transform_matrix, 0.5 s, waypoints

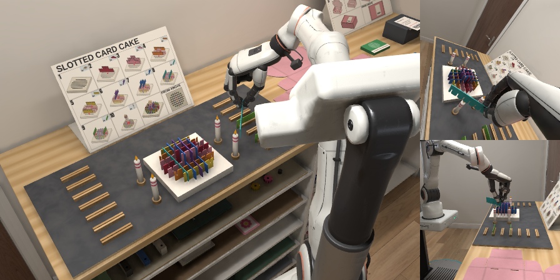R 622 -151 181, 7 7 -99, 59 80 10, 0, tips 21 58 176, 33 75 177, 9 75 177, -14 60 80, -31 59 72. Base. Camera -227 401 914, 67 -34 -66, -49 -87 -4
matrix: -0.802 0.593 0.072 0.622 0.598 0.798 0.074 -0.151 -0.013 0.102 -0.995 0.181; gripper: 0.000; thumb: 0.021 0.058 0.176; index: 0.033 0.075 0.177; middle: 0.009 0.075 0.177; ring: -0.014 0.060 0.080; little: -0.031 0.059 0.072
base: 0.000 0.000 0.000

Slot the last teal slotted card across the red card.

matrix: -0.999 0.034 0.008 0.666 0.035 0.993 0.112 -0.019 -0.004 0.112 -0.994 0.179; thumb: 0.025 0.087 0.164; index: 0.030 0.063 0.172; middle: 0.008 0.062 0.171; little: -0.030 0.059 0.072
